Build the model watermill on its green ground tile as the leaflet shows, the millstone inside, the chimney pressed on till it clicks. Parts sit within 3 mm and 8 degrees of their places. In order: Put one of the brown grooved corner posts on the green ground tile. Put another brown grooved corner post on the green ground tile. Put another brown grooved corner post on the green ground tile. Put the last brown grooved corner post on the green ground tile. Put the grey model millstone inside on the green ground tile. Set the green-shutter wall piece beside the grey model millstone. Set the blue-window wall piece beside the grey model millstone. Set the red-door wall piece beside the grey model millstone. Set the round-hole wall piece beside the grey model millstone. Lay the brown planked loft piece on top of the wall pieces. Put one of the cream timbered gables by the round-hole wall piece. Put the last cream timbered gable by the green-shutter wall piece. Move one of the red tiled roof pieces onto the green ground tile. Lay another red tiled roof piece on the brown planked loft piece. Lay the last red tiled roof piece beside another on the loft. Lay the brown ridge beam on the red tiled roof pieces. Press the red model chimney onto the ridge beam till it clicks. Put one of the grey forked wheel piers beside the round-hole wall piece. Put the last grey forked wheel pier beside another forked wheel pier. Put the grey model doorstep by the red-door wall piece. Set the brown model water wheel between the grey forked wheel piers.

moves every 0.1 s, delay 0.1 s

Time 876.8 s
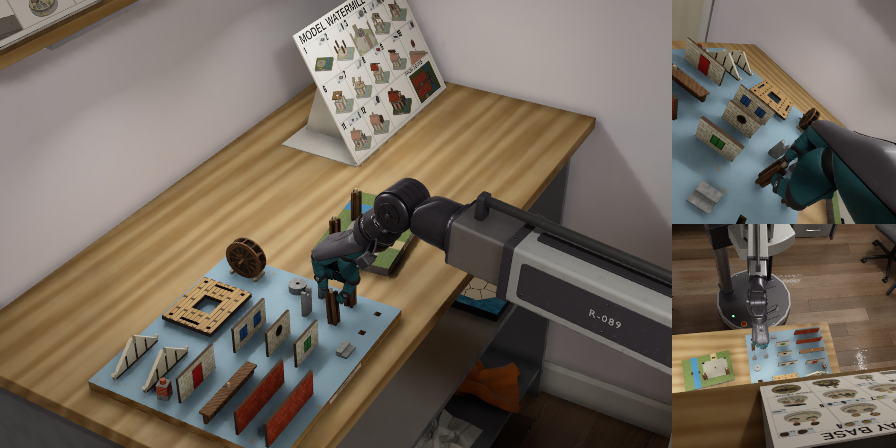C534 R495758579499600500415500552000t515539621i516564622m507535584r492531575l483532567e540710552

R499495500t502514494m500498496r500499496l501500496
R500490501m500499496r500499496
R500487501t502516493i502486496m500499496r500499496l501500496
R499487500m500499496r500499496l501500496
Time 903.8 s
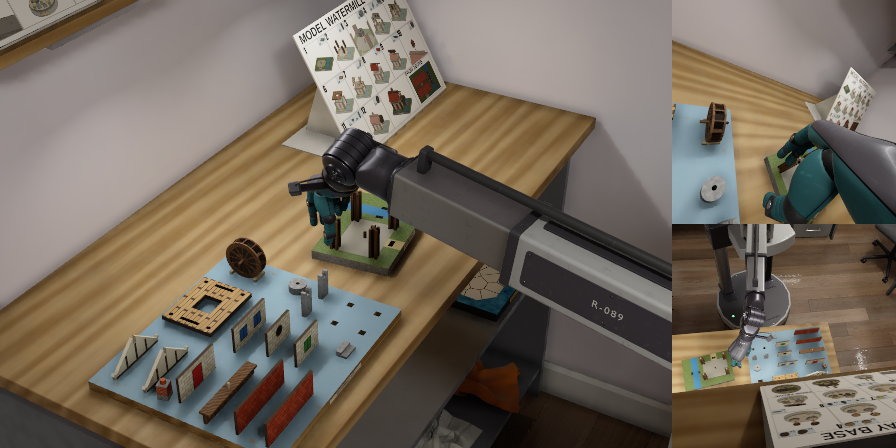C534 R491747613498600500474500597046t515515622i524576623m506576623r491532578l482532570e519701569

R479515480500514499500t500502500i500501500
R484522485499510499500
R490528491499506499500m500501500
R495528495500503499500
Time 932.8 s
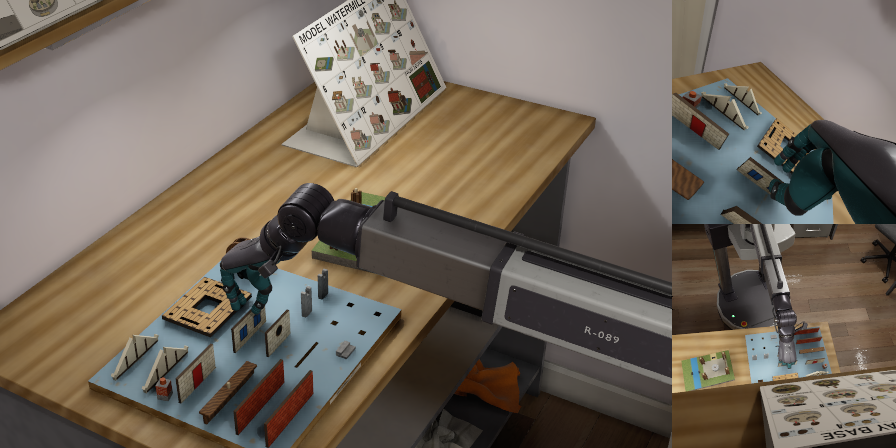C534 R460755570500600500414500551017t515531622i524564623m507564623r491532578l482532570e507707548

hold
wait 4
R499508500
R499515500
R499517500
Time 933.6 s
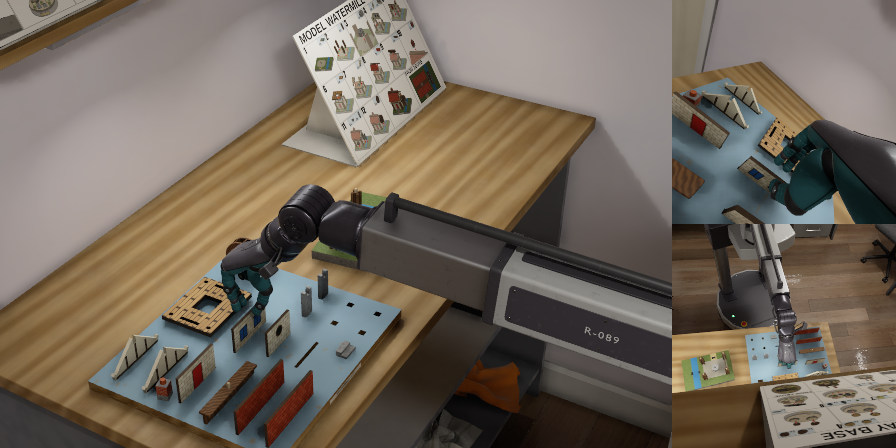C534 R460756570500600500414500551017t515531622i524564623m507564623r491532578l482532570e508708548

R500514501
R500509501
hold
hold
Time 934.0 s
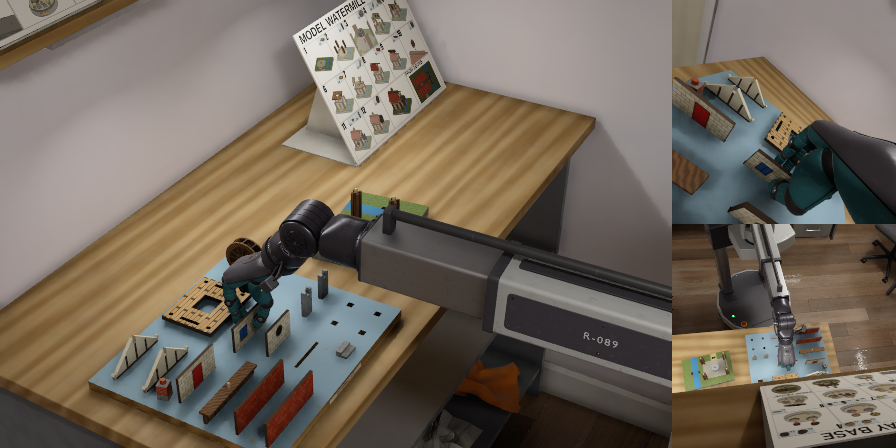C534 R460762570500600500414500551017t515531622i524564623m507564623r491532578l482532570e508713548

R500500500t500503500m500498500
Rt500506500i500497500m500495500
Rm500495500
Rt500505500i500496500m500495500
Rt500505500i500496499m500495500
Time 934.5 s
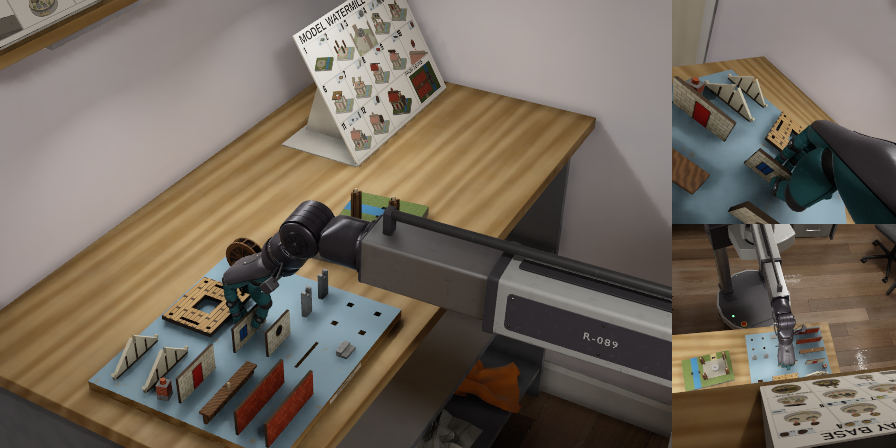C534 R460762570500600500414500551010t515536622i524562623m507560623r491532578l482532570e508713548

Rt500504500i500496499m500495500
Rt500505500m500494500
Rt500500499i500501500m500500499
hold
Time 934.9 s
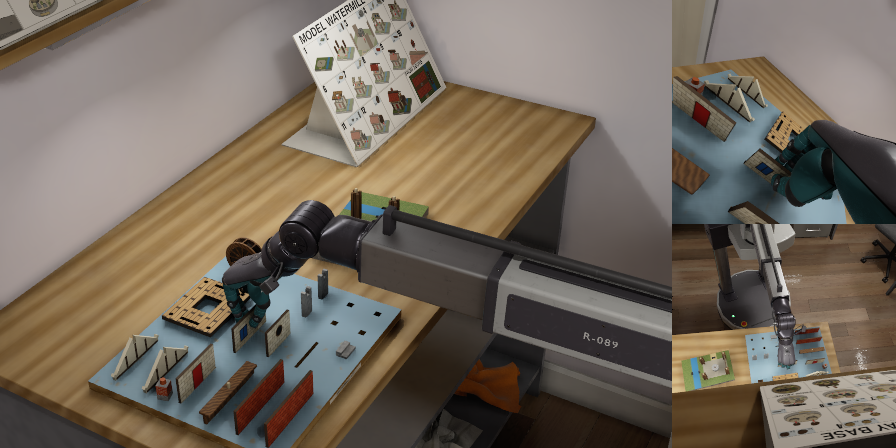C534 R460762570500600500414500551003t515539623i524557622m507556624r491532578l482532570e508713548

hold
hold
hold
Rt501504499i500503501m499498499
Rt501511496i499500500m499494498r500499496l501500498
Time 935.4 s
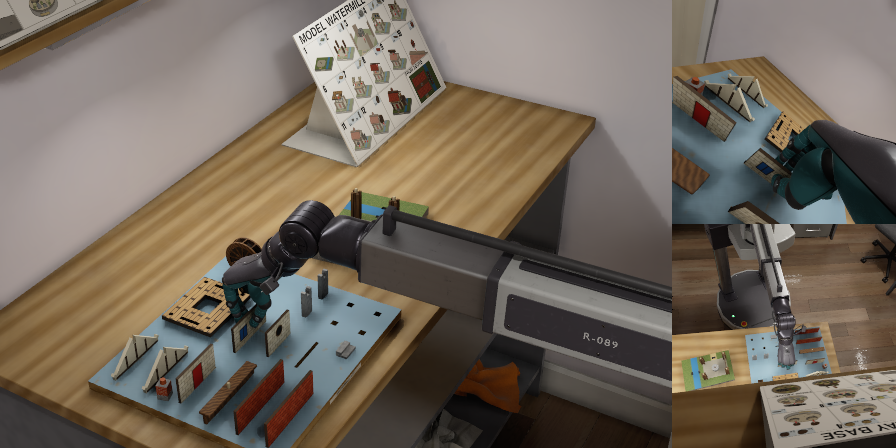C534 R460762570500600500414500551005t515538622i524559622m507557623r491532578l482532570e508713548

Rt502517493i499496499m499491496l501499496
Ri499494498r500499496l502499496
R499499500m499489495r500499496l502499496
R499494500r500499496l502500496
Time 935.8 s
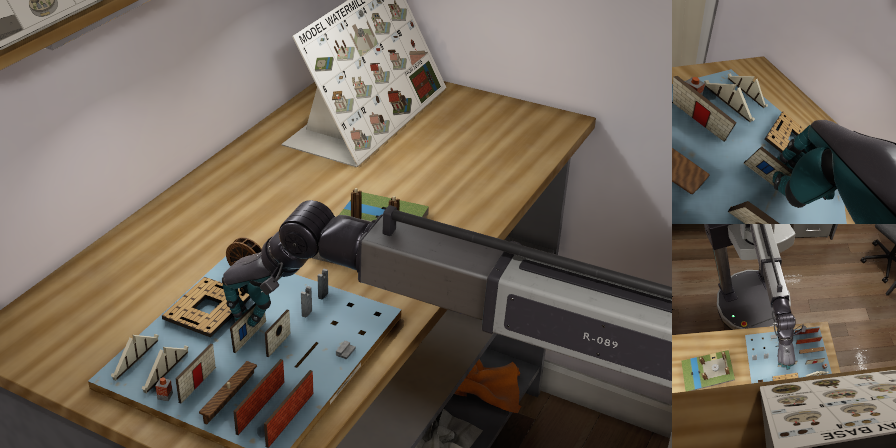C534 R460762570500600500414500551001t515542621i523558622m506557623r492531575l483531567e508713548

R500489500r500499496l501499496
R500487500r500499496l501499496
R500488501r500499496l500499496
R499490501
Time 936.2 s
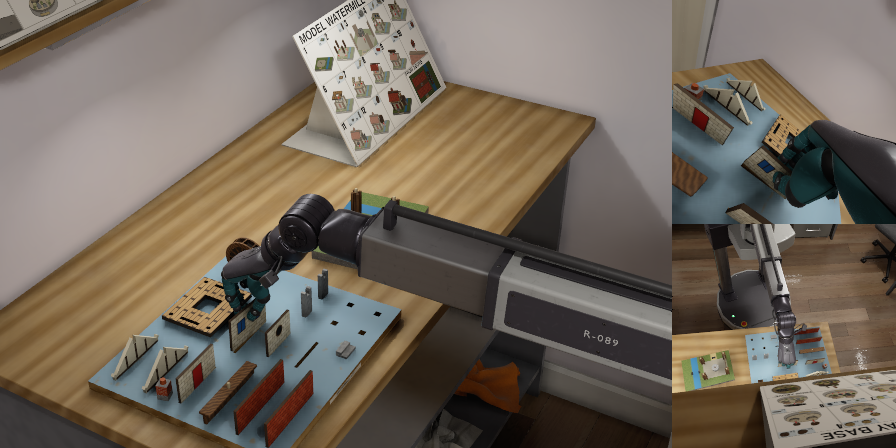C534 R460759570500600500414500551000t516542621i523559622m505556623r492530571l484530562e508710547

R500493501t500513494i499495499m500491496r500499496
R500496500
Rr500500496l501501499
hold
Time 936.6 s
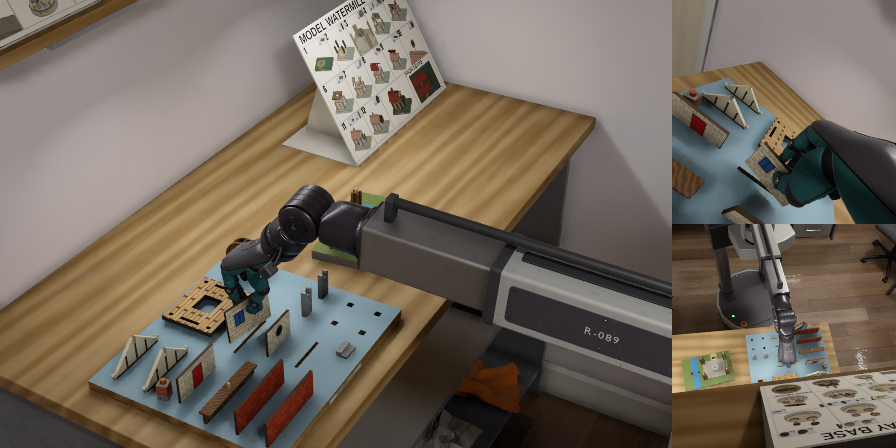C534 R460755570500600500414500551000t516542621i523559622m506555623r492529567l483530558e508708548

hold
Rr500500497l500501500
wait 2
R501495506500499500500
R503490513
R507487525500497501500t499513494i500494498
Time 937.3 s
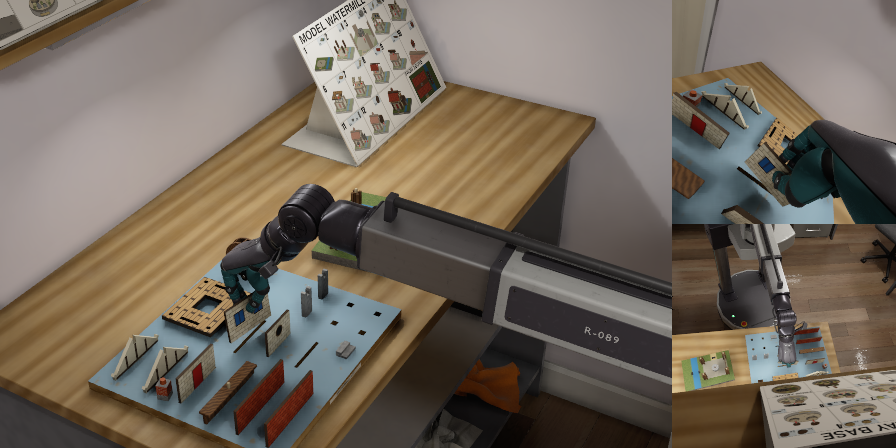C534 R460755571500600500414500551000t516542621i523559622m506555623r492529564l483531556e508707548

R510488536501496501500
R513489545501495502500
R514491549501495502500
R517491551501494502500
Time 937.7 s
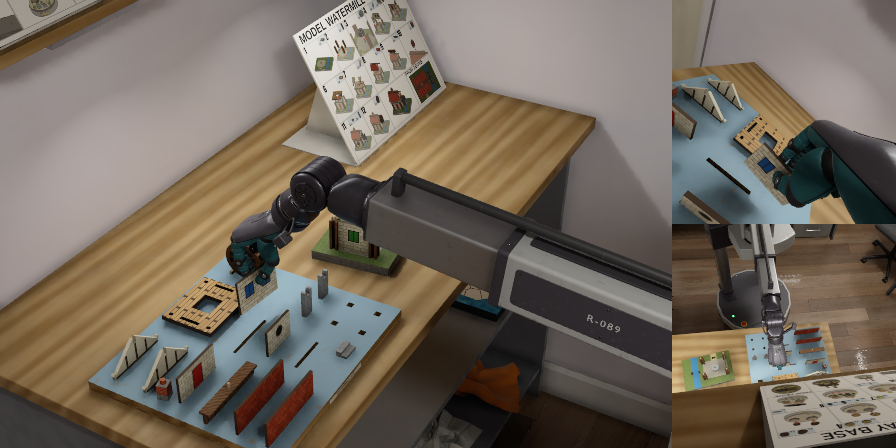C534 R464750585498600501411498546000t516542621i523559622m506555623r492529564l483531556e512703561

R519491550501494501500
R522490550501495501500t498512495i499495499
R524490548501495501500
R527490547501494502500
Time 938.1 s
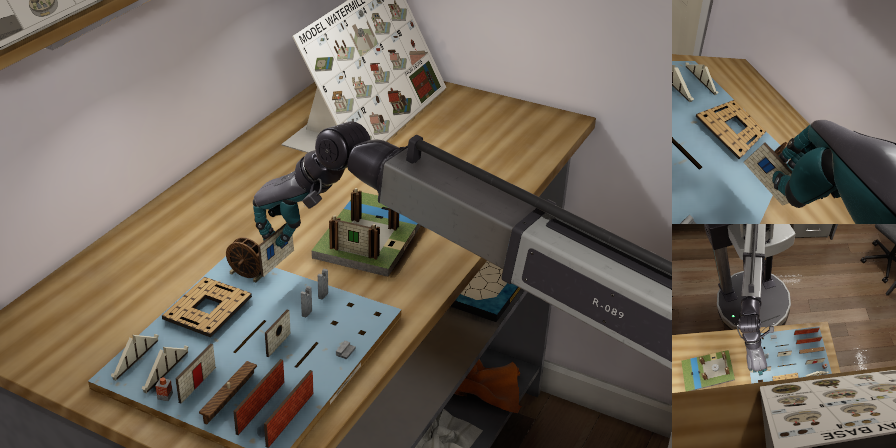C534 R472746605496600502408496539000t516542621i523559622m506555623r492529564l483531556e519700581

R529491544501494502500
R532491542501495501500
R533491540501495501500
R534492538501494501500
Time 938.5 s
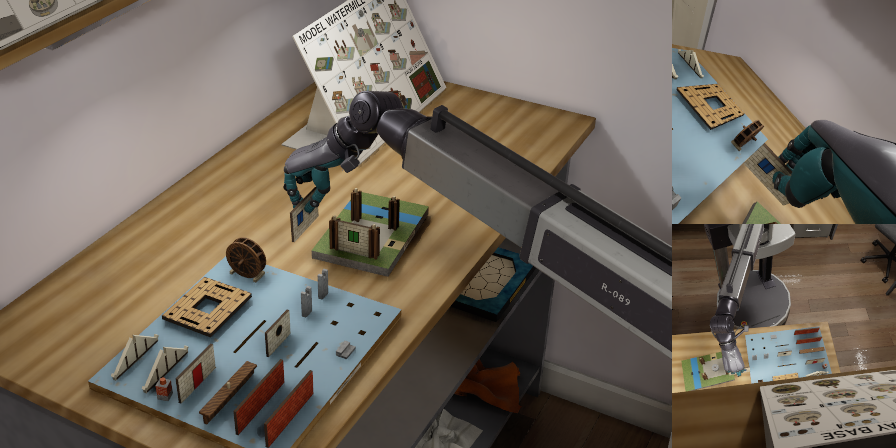C534 R485741625493600503405493531000t515542621i523559622m506555623r492529564l483531556e531697599

R532493536501495501500
R526496529500496501500
R519499521500497500500
R511503512
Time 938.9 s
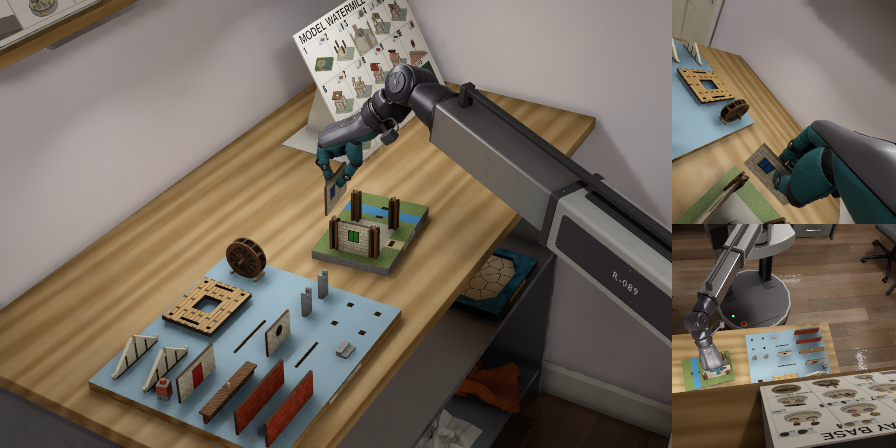C534 R498739639491600503403491523000t515542621i523559622m506555623r492529564l483531556e543695614

R505506505
R500506501500500500500
R499504499
hold
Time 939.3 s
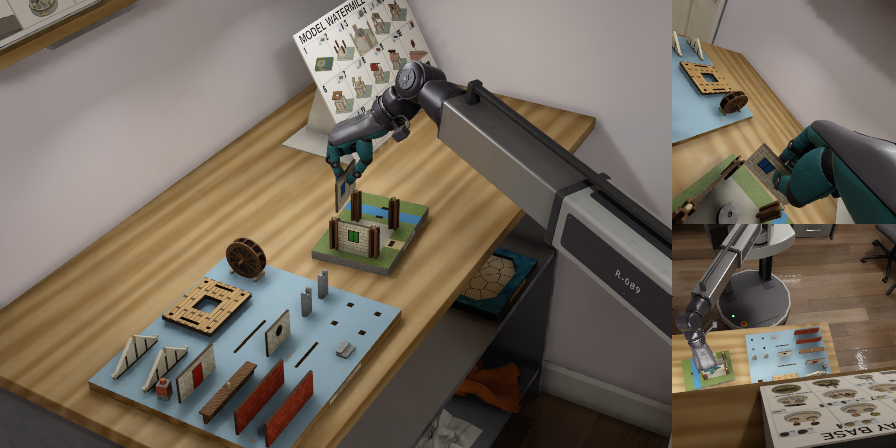C534 R501740643491600503403491522000t515542621i523559622m506555623r492529564l483531556e545697617

hold
hold
R499500500
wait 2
R499501500
R499502500500501500500
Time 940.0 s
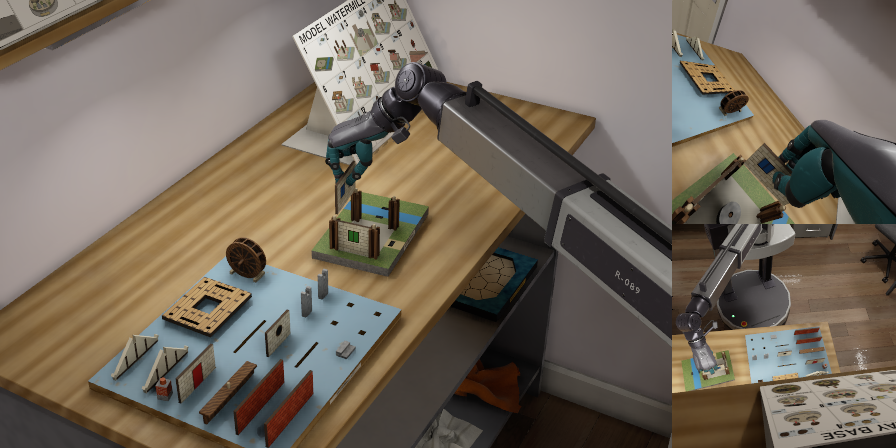C534 R501741642491600503403491522000t515542621i523559622m506555623r492529564l483531556e545697617

R498503500499502500500
R498504500499503500500
R499504500
R499503499
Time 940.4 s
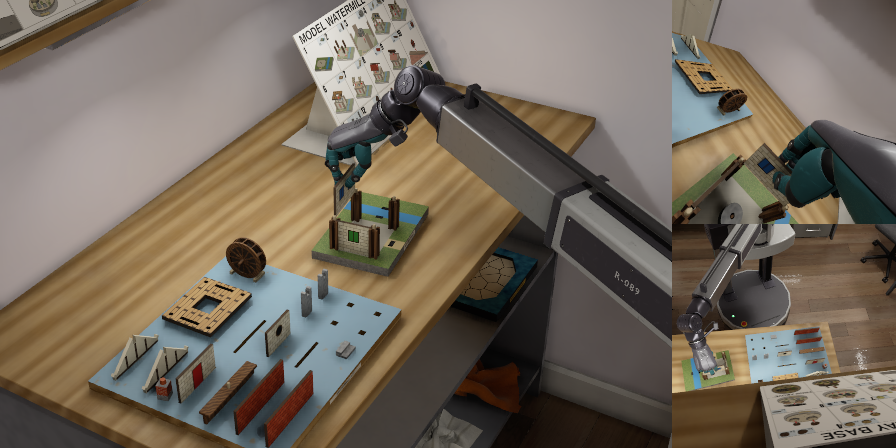C534 R501742643491600502404491525000t515542621i523559622m506555623r492529564l483531556e545698617

R499503499
R499500500
hold
Rt498511495i499494498m500491495
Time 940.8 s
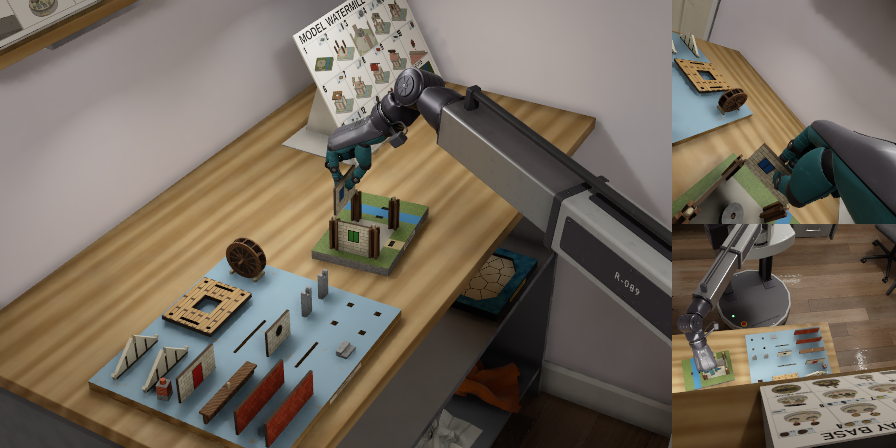C534 R501743643491600502404491525000t515542621i523559622m506555623r492529564l483531556e545699617

hold
hold
hold
hold
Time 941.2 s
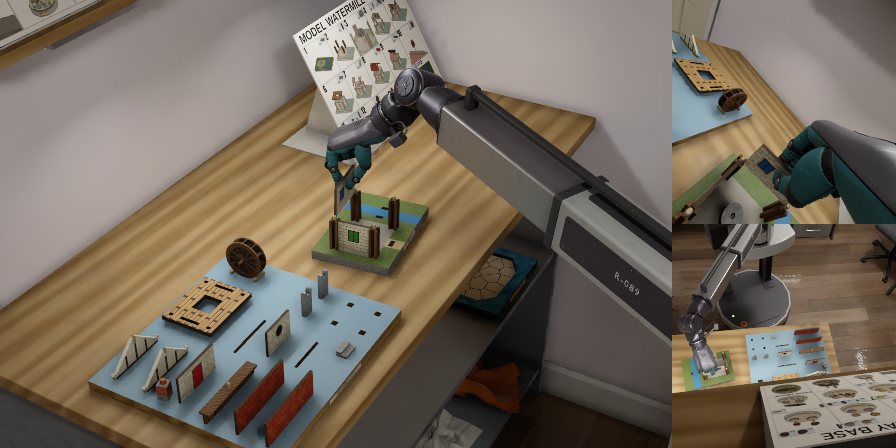C534 R501743643491600502404491525000t515541621i523558622m507555622r492529564l483531556e545699617

R500499499
R500498499
R499498500
hold
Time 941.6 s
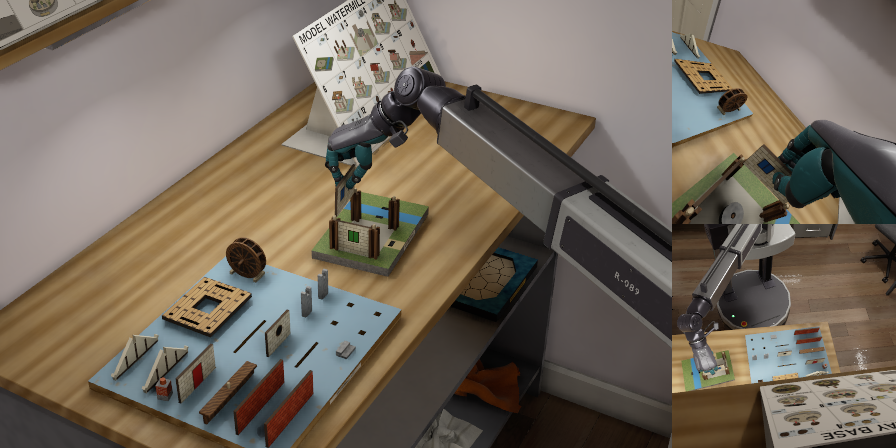C534 R501743642491600502404491525000t515541621i523558622m507555622r492529564l483531556e545699617

hold
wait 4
R499500499499501499500
R499501499498502497500
R499501499498502497500
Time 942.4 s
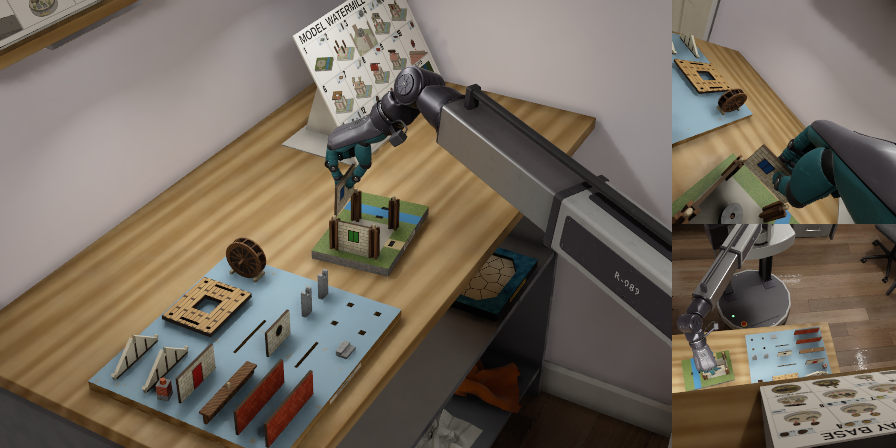C534 R501742642492600502404492526000t515541621i523558622m507555622r492529564l483531556e545698617

R499502500
R499503500
R499503500
R500503500
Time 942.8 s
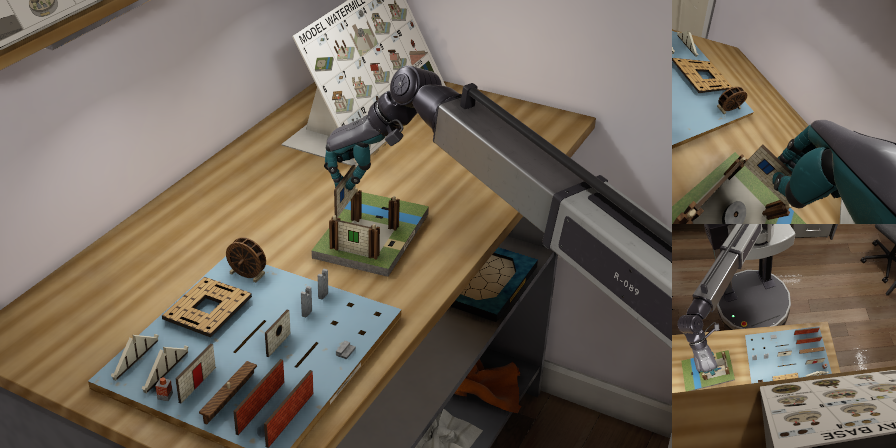C534 R501743642494600500404495527000t515541621i523558622m507555622r492529564l483531556e544698617

R500503500
R499503500
R499500500
hold
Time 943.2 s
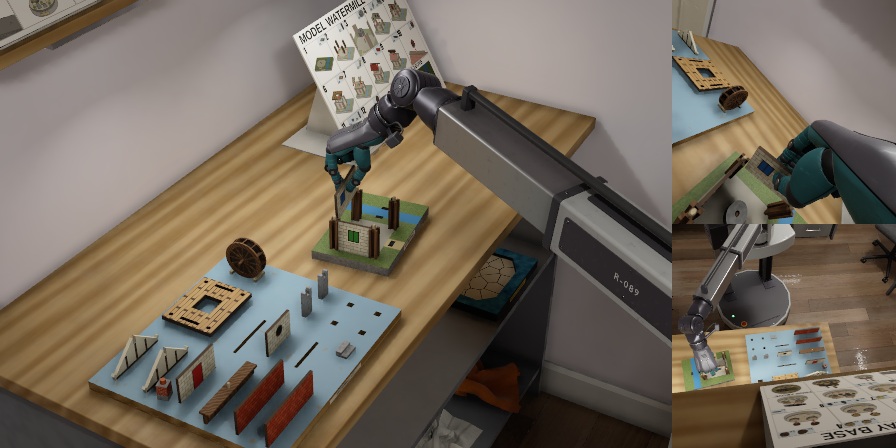C534 R501744642494600500404494527000t515541621i523557621m507555622r492529564l483531556e544699617

hold
Rt499513495i499496499m499492496
hold
hold
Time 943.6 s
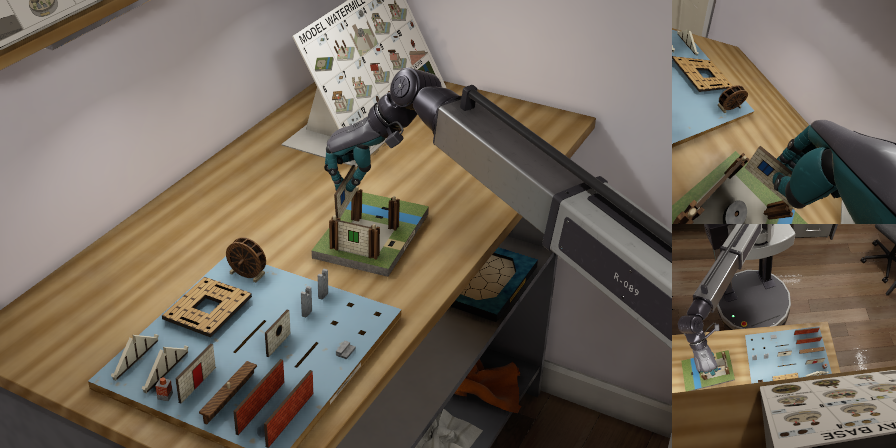C534 R501744642494600500404495527001t514541621i523557622m507555622r492529564l483531556e544699617

R499497500
R499493500
R499492499
R499494499
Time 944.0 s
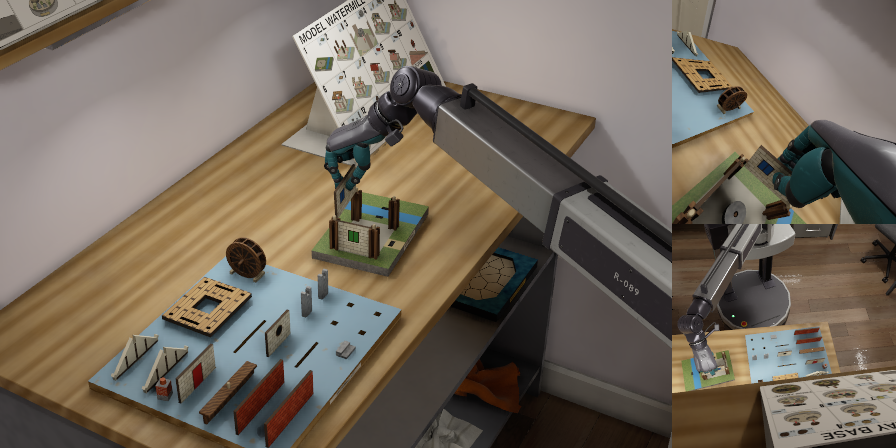C534 R501743642494600500404494527001t515541621i522558622m507555622r492529564l483531556e544698617

R499497499
R500499500
hold
hold
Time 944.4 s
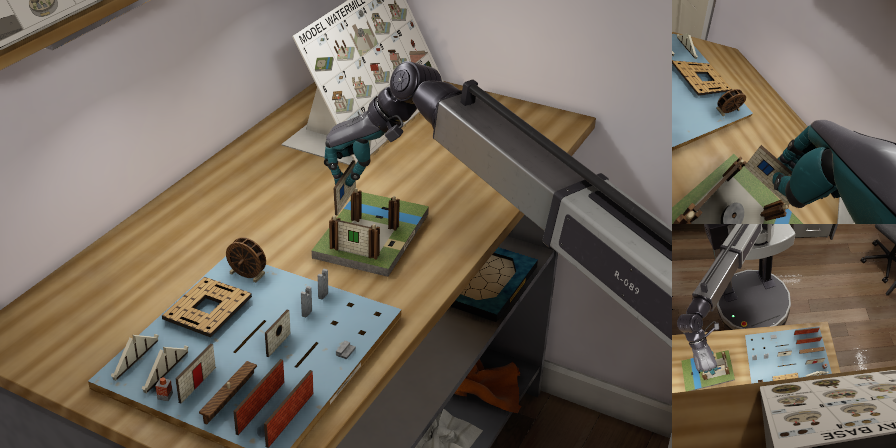C534 R501741642494600500404495527001t515541621i522558622m507555622r492529564l483531556e544697617

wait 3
R499501500499501500500
R499502500496501501500
R499503501494501502500
R499504501494500503500
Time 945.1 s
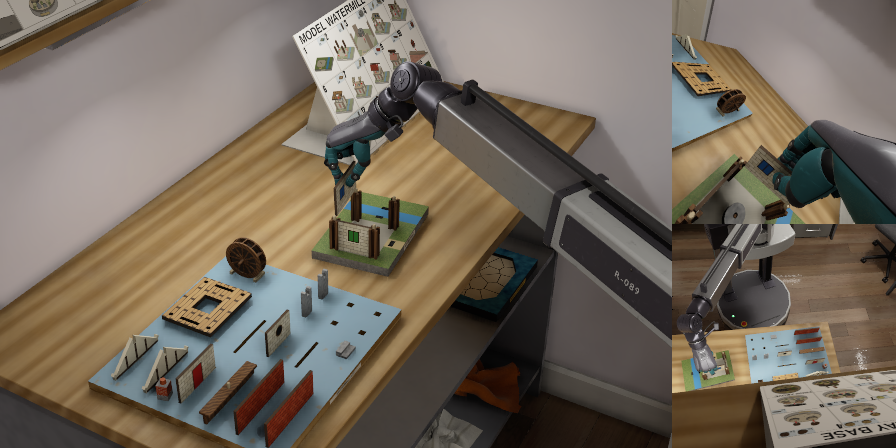C534 R501741642494600498404495528001t515541621i522558622m507555622r492529564l483531556e544697618

R499504501495500502500
R500503500
R499500500500500500500
hold
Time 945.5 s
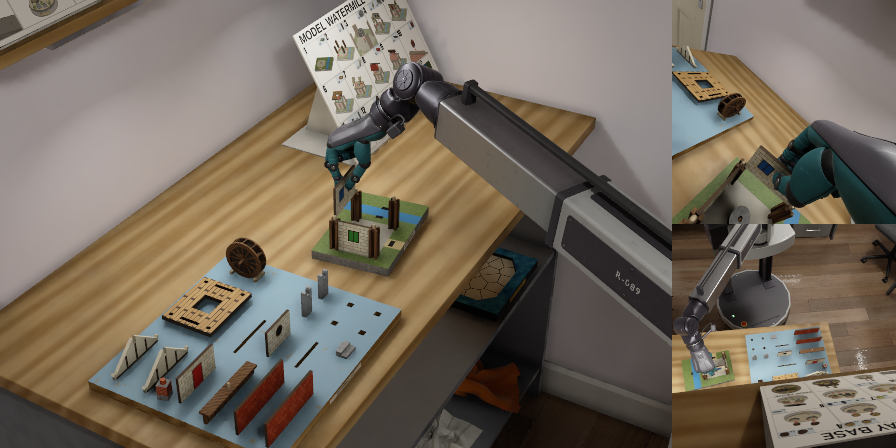C534 R501743642491599491404494529000t515541621i522558622m507555622r492529564l483531556e545699621

R499500500
hold
Rt500513495i500496499
hold
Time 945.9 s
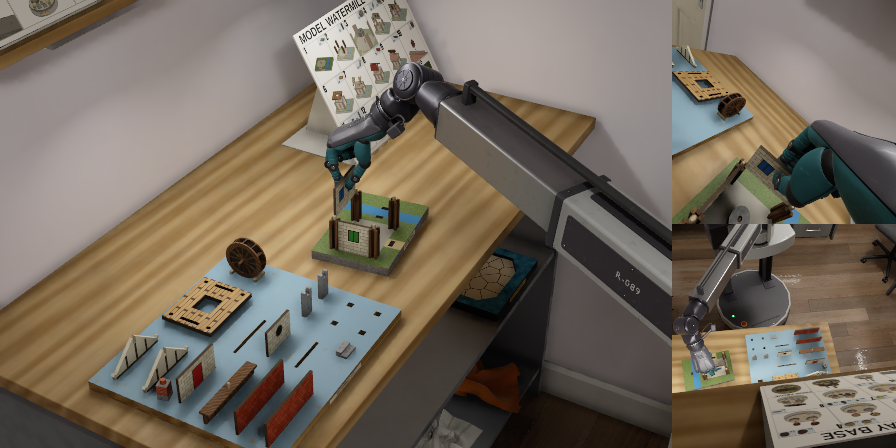C534 R501743642491599492404494529001t515541621i522558622m507555622r492529564l483531556e545699621

hold
R499499500
R499498500
hold
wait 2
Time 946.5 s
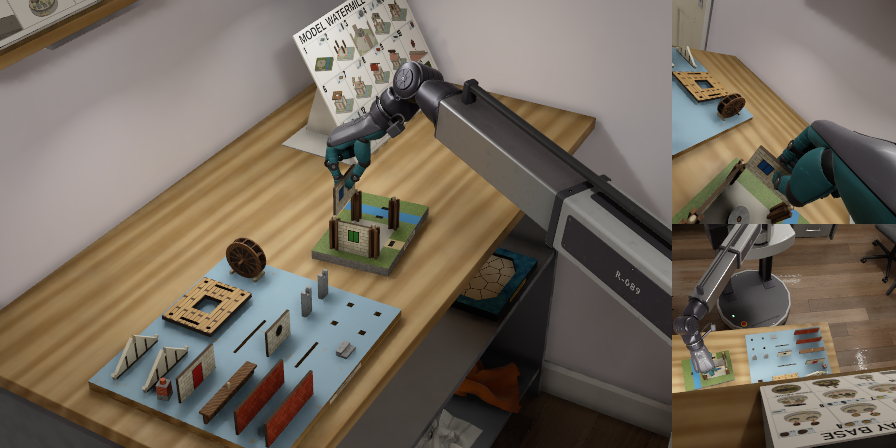C534 R501742643491599492404494529001t515541622i523558622m507555622r492529564l483531556e545698621

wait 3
R500500499
R500500499499500499500
R500501500
R500502500
R500503500
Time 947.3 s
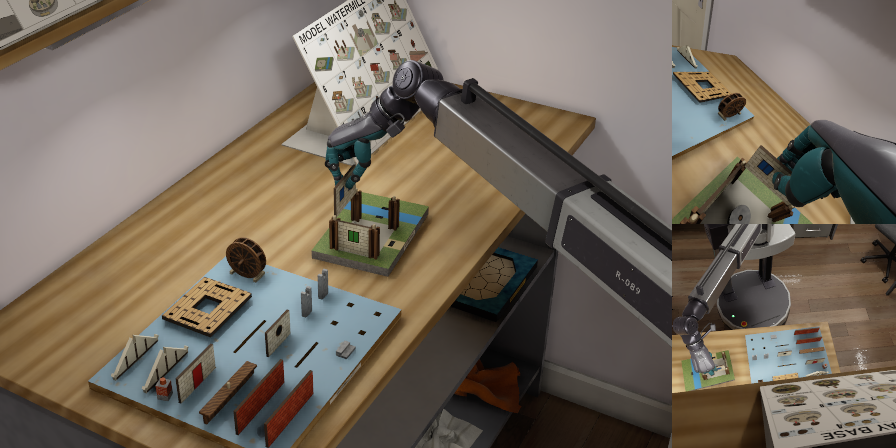C534 R501743642492599491404495529001t515541622i523558622m507555622r492529564l483531556e545698621

R499503500
R499503500
R499503499
hold
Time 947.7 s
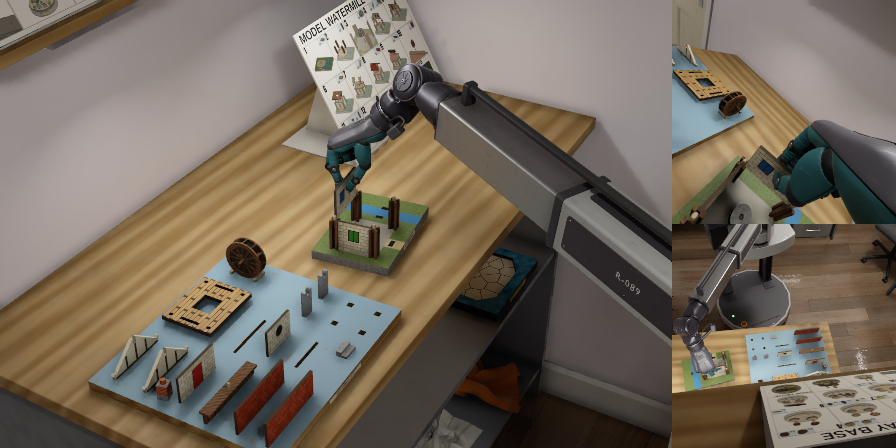C534 R501744643492599491404495529001t515541622i523558622m507555622r492529564l483531556e545699621

R500501500
hold
hold
hold
R499506499
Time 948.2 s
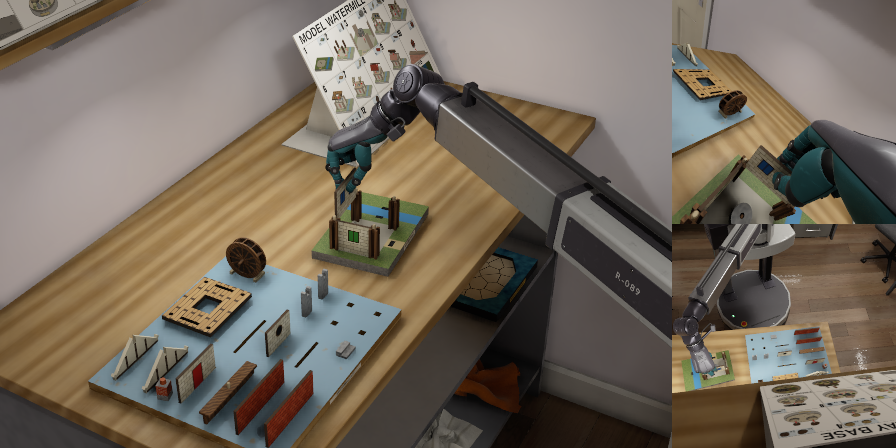C534 R501744643492599491404495529001t515541622i523558622m507555622r492529564l483531556e545700621

R499512499
R499517500t501513494m498492496
R499519500
R499518500
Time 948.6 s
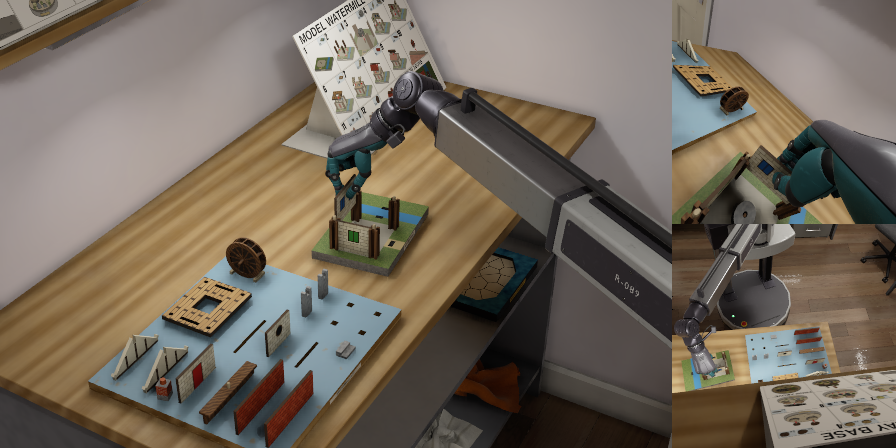C534 R501749642492599491404495529001t515541621i523558622m507555622r492529564l483531556e545704621

R500518499
R500516499
R499513499
R499508500
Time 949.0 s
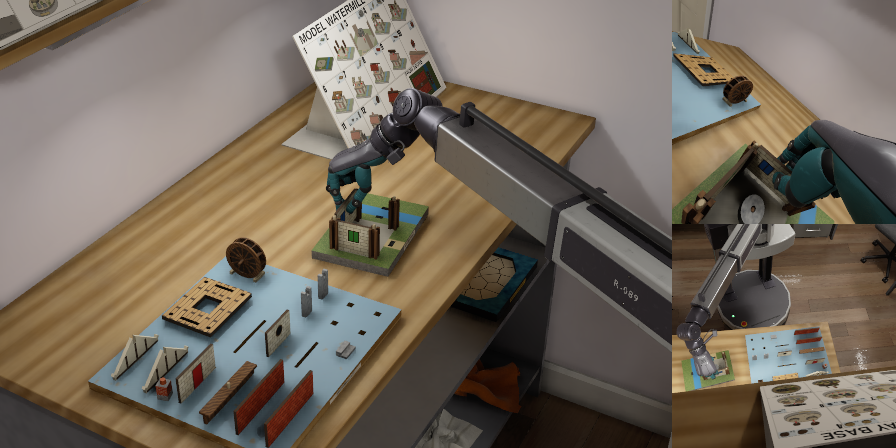C534 R501756642492599491404495529000t515541621i523558622m506555622r492529564l483531556e545710621

hold
hold
hold
Rt500506497i500497499m500496498r500500499
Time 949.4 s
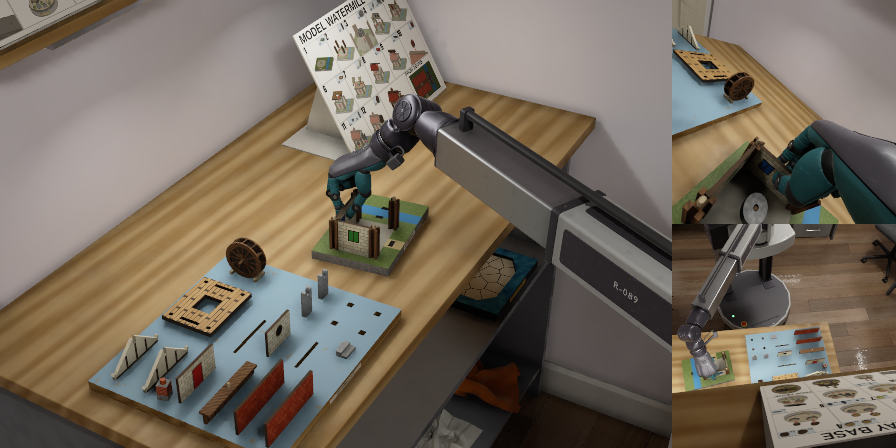C534 R501758642492599491404495529000t515541621i523558622m506555622r492529564l483531556e545712621

Rt500501500i500501500m500501500r500500499l500500499
Rt500499500r499500500l500500499
Ri500501500m500501500r499500500l500500501
Rt500499500i500501500r500500501l500500501
Rt500499500m500501500r501500500
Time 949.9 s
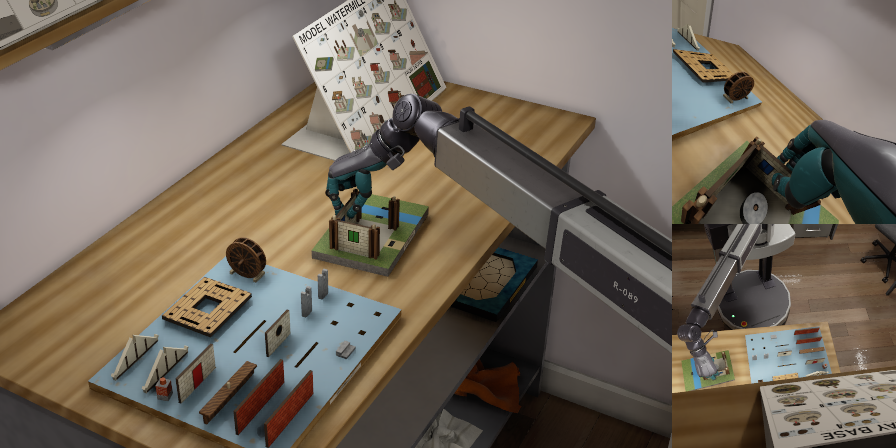C534 R501758642492599491404495529004t515539622i523560622m506557622r492529565l483531556e545712621

Rt500497500i500502500m500502500
Rt500498500r500500499
Rt500496500m500503500r499500503l500500503
Rt500496500i500502501m500503500l500500505
Rr499501509l500500506
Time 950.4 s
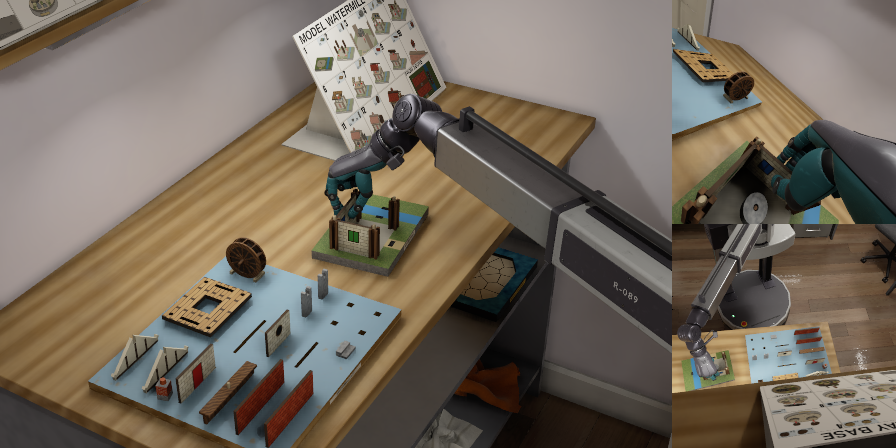C534 R501758642492599491404495529008t515537622i523562622m506559622r492529565l483531557e545712621

Rl500501509
Ri501499500r500502506l500500505
Rr500501503l500501504
Rr500501503l500501502
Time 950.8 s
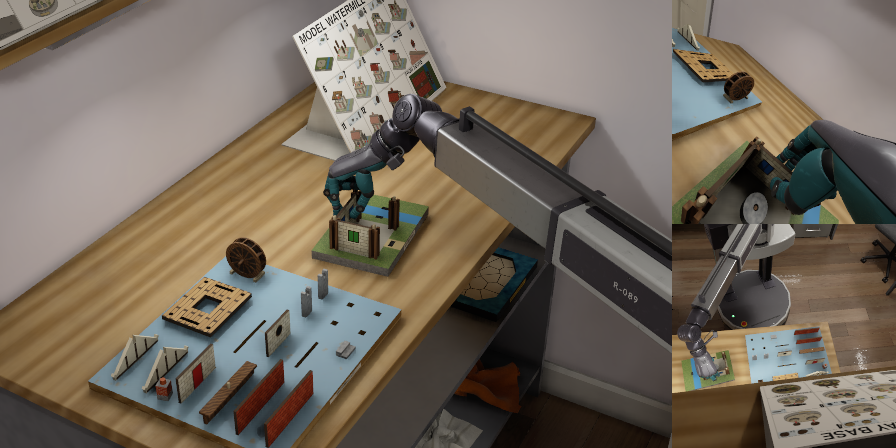C534 R501758642492599491404495529013t515534622i523563623m506562622r491530574l482532565e545712621

R499496499l500501505
R499488499r500501502
R499480499l500500502
R498476498l500500501
